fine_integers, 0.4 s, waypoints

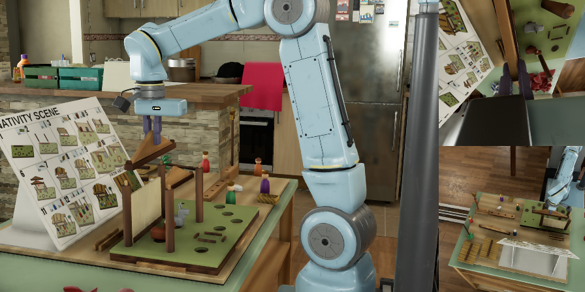R 467 -81 226, 0 0 -100, -100 0 0, 9. Base. Camera 4 922 446, 29 -93 -21, -96 -30 0
46709,-8060,22586,22170,-22235,42,900,0,0,0

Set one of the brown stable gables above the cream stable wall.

46483,-3775,21942,22193,-22217,22,0,1,10,0
